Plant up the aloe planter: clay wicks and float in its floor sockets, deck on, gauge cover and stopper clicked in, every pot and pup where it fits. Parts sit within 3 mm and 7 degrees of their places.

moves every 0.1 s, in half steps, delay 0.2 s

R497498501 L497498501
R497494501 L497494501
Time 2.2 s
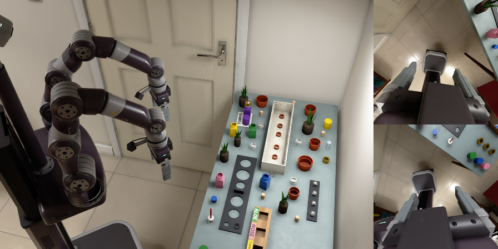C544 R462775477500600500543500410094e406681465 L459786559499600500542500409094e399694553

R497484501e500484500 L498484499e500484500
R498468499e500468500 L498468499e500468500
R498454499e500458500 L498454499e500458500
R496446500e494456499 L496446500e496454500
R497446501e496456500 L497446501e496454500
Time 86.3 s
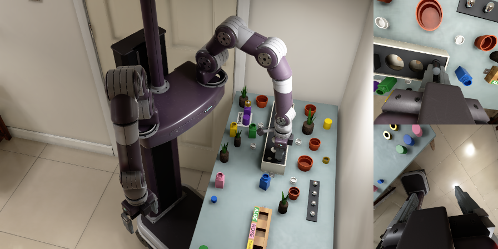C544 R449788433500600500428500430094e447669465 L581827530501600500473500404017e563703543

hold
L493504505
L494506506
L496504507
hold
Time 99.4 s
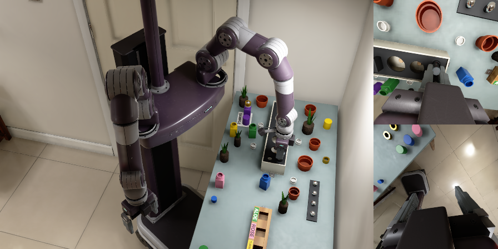C544 R449788433500600500428500430094e447669465 L582828530500600502470502405017e563704543

L498504503
L496504502
hold
L494504503
L492504507
L493504508
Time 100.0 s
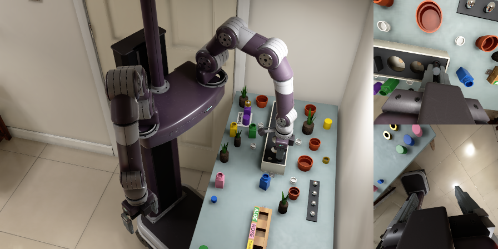C544 R449788433500600500428500430094e447669465 L582828530501600502470502405017e563704543

hold
L497504510
L498506511
L499506509
L501504510
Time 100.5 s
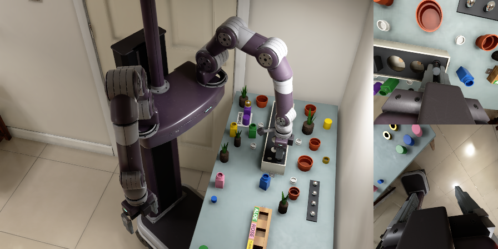C544 R449788433500600500428500430094e447669465 L581828531501600501470501405017e563703543

hold
L504506509502502501500
L504506509503504499500
hold
L502504508
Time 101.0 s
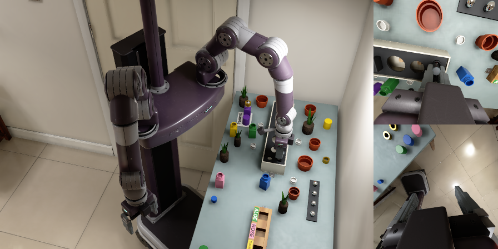C544 R449788433500600500428500431094e447669465 L582828531500600500470500405017e564703544

L500504504
L498504503502502501500
L497504501
L496504500502502501500
L497504498
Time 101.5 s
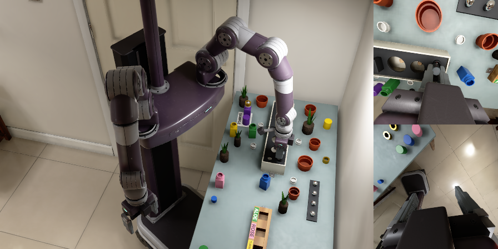C544 R449788433500600500428500430094e447669466 L582828531501600501468501405017e563703543

hold
L496504502
L497504505
hold
hold
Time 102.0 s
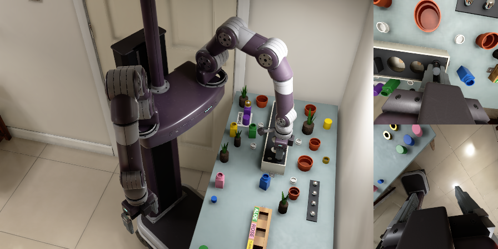C544 R449788433500600500428500430094e447669465 L581828530501600502467502406017e563704542

L498506503
hold
hold
hold
L498496503
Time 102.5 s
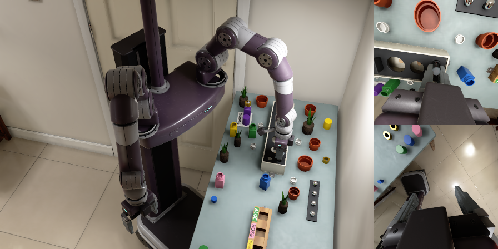C544 R449788433500600500428500430094e447669465 L581828530501600502467502406017e563704543

L498488503501498503500
L496484502508492514500
L492486502514488524500
L492492502511490520500
L494496503
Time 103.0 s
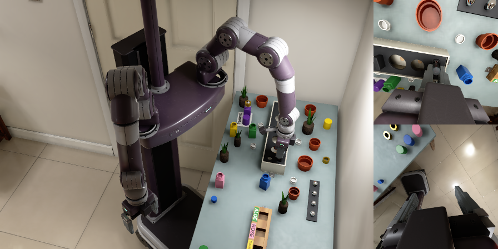C544 R449788433500600500428500430094e447669465 L581826530495600505471503404017e563703543

hold
hold
hold
L496504502496500500500
L498508503490498497500
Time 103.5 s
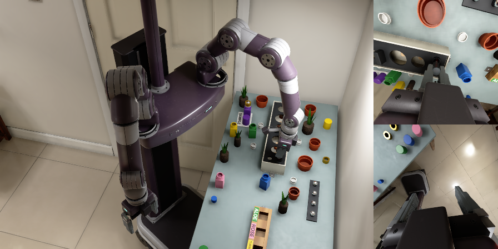C544 R449788433500600500428500430094e447669466 L581825530489599508473504404017e565703542

L500508504492498493500
L501506503494500490500
hold
L499502502
hold
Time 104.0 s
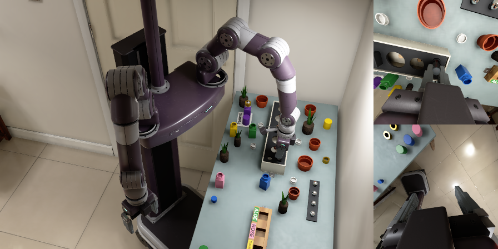C544 R449788433500600500428500430094e447669465 L581827531494600502474501403017e565703543

hold
hold
hold
L500500500
L503500499
L503500499
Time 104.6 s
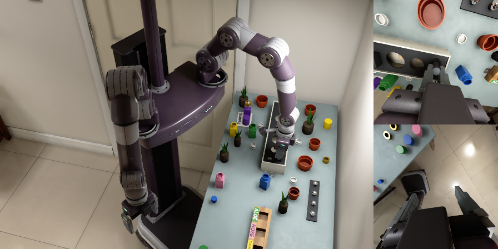C544 R449788433500600500428500430094e447669465 L581827531494600502474500403017e564704543

L503500499
L502500501
L503498502
L503498502
hold
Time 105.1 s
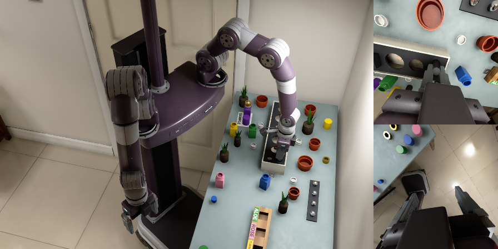C544 R449788433500600500428500430094e447669465 L582827530494600502474501403017e565704543

L502500501
hold
hold
L500500500500500500500
hold
hold
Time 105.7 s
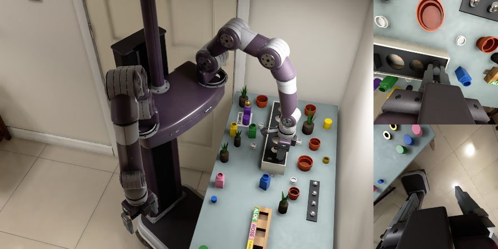C544 R449788433500600500428500430094e447669465 L582827530494600502474501403017e565704543

hold
L501502503498500499500
hold
L499502502498500496500
L500502500497500494500
L500500500496500491500
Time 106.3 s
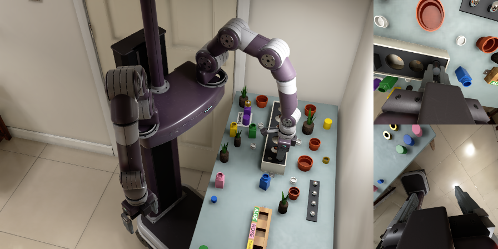C544 R449788433500600500428500430094e447669465 L582828530494600502474500403017e565705543

L502500501497500489500
L502500501497500489500
hold
hold
hold
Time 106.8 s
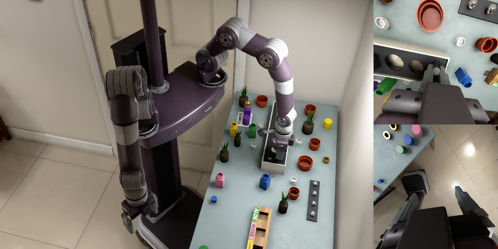C544 R449788433500600500428500430094e447669465 L582828530501600500474500403017e564704543

L502500501499500495500
L499500502498500492500
L499500502497500489500
L499502502497500489500
L499502502496500491500
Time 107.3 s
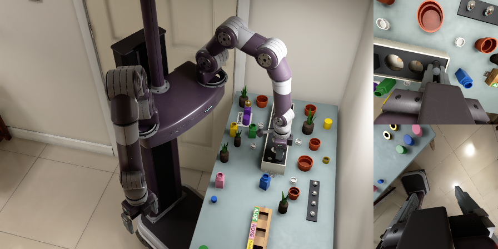C544 R449788433500600500428500430094e447669465 L581828530504600499474500403017e562704543

L498502503496500491500
hold
hold
L499502502
hold
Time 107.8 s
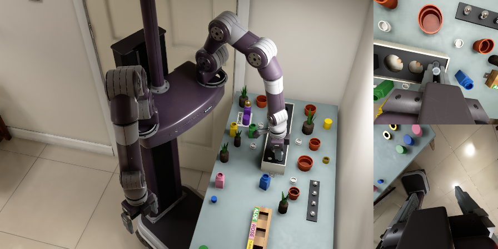C544 R449788433500600500428500430094e447669465 L581829530513599496474500403017e555706547

hold
L499508502
L499514502
L499518502
L499522502
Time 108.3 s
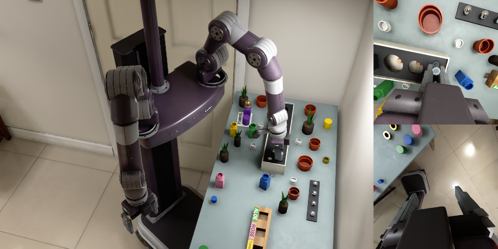C544 R449788433500600500428500430094e447669465 L581829530513599497474500403017e555706547

L499522502
L499524502
hold
L499526502
hold
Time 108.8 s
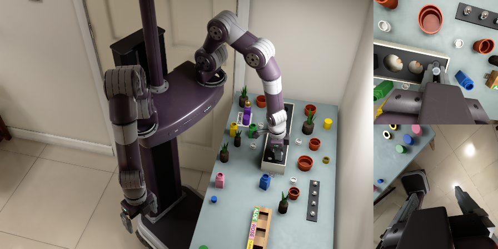C544 R448788433500600500428500430094e447670465 L581829530514599496474500403017e554707547

hold
L498516503
L498508503501500503513
L498506503
hold
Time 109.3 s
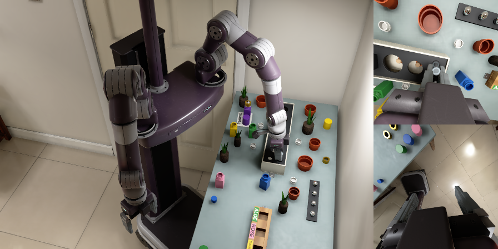C544 R448788433500600500428500430094e447670465 L581829530514599496474500403017e554707547

hold
L497492505
L498468503501500503500
L497444501501500503512
L489436496501500503500
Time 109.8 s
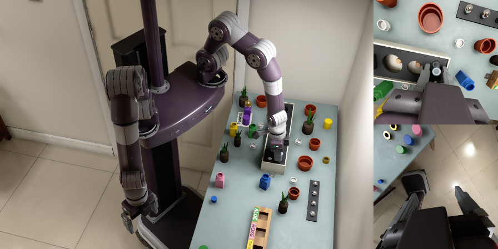C544 R449788433500600500428500430094e447669466 L581830530513599497474500403030e554707547

L474442489500502504500
L444458472
L418476454497500505500
L400490444498500508500
L394500443498502508500
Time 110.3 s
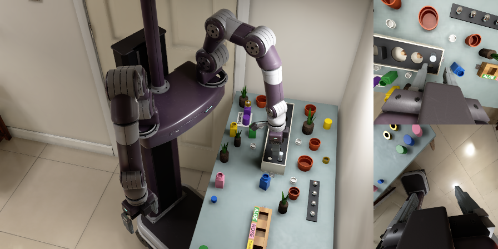C544 R449788433500600500428500430094e447669465 L575816527510599497474500404042e551693546

L394506443498502508500
L393508445498502508500
L393508445499502509500
L393506445500500507500
L393508445500500507500
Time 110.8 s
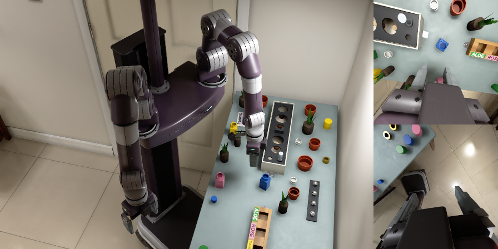C544 R449788433500600500428500430094e447669465 L550815512506600496473497404042e536692536

L392510447500502507500
L395520446500502507500
L402532450503500506500
L418552457
L437566468502500504500
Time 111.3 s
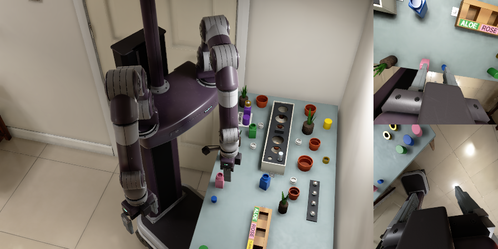C544 R449788433500600500428500430094e447669465 L523819498502600497472498404042e519696525

L462566485502502504500
L486552496
L496528502
hold
L498500503
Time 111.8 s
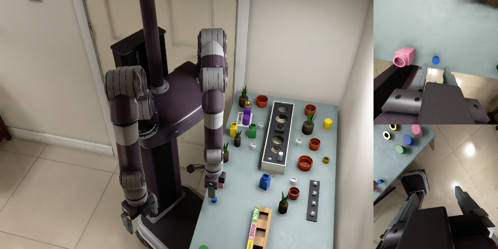C544 R449788433500600500428500430094e447669466 L510832490500600501472501404042e511711516

hold
L501504503
L503524502
L506544501498500499500
L503550502
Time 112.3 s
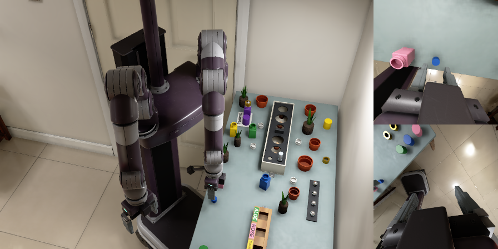C544 R449788433500600500428500430094e447669466 L510835490499600500472500404042e511712516

L501540503
L499524502
hold
hold
hold
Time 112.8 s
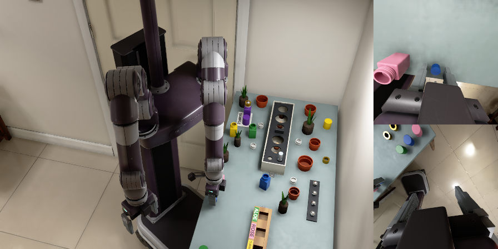C544 R449788433500600500428500430094e447669466 L510846490499600500472500404042e511722514

hold
L501500503500500500460
L501500503500500500460
L501498503500500500470
hold
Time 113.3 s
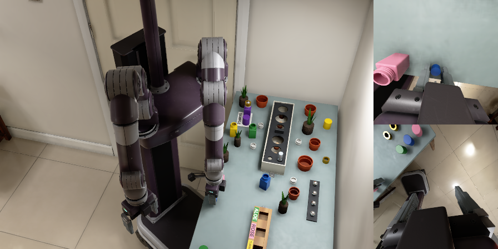C544 R449788433500600500428500430094e447669466 L510846490499600500472500404023e511722514

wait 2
L499470502
L499438502
L500408504
L505396507
L522398518
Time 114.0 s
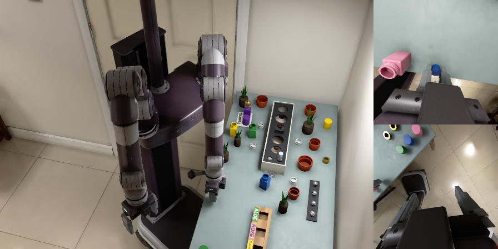C544 R449788433500600500428500430094e447669465 L510840490499600499472499404022e511716515

L544412532
L566434550
L582456562
L592476568
L596486570
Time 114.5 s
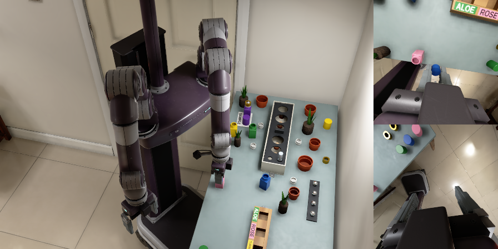C544 R449788433500600500428500430094e447669465 L518817496499600499472499404022e517695525

L597492568
L596494570
L598494571
L598494571
L597498572
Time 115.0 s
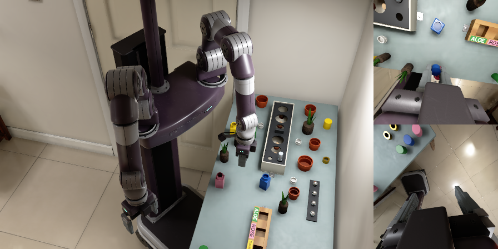C544 R449788433500600500428500430094e447670465 L540813510498600499472499404022e534689535

L595504571
L586516564502500497500
L569530552
Re501500498 L542550531e536548509
L517564515
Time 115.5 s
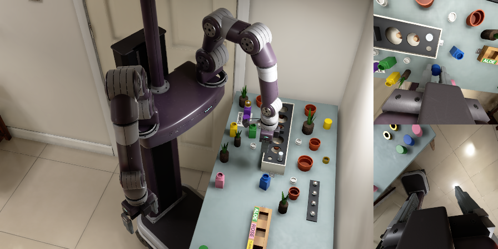C544 R449788433500600500428500430094e447669465 L565813528498600499472499404022e550690546

L503564506
L501550503
L499528502
hold
hold
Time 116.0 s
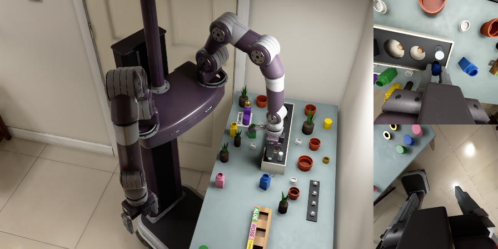C544 R449788433500600500428500430094e447669465 L572828533499600500472500404022e557703545

hold
L501500503
L503502502
L502506501
L499510502
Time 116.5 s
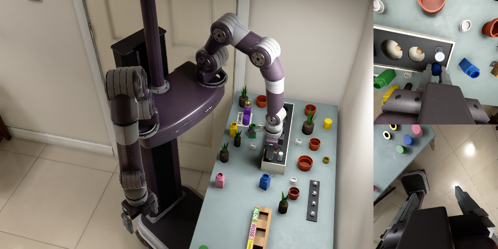C544 R449788433500600500428500430094e447669465 L572829533500600500472500404022e557704545

L498510503
L499510502
L499508502
L499506502
L499502502
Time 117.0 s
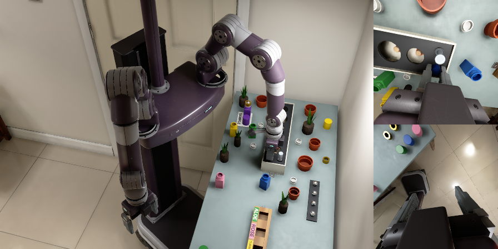C544 R449788433500600500428500430094e447669465 L572831533499600500472500404022e558706544

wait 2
L499504502
L499510502
L499516502
L499520502
hold
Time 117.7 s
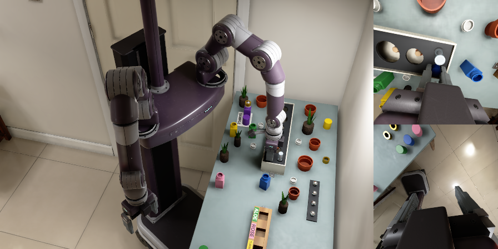C544 R449788433500600500428500430094e447669465 L572832533500600500472500404022e559707544

L499520502
L499522502
hold
L499522502
hold
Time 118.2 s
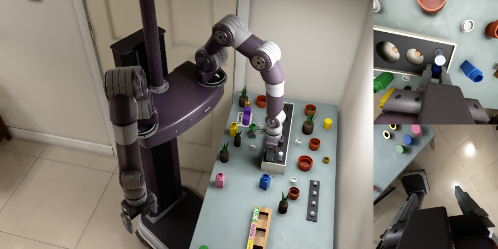C544 R448788433500600500428500430094e447669465 L572833533500600500472500404023e559708544

hold
L498512503
L498506503499500502510
L498504503499500502508
hold
hold
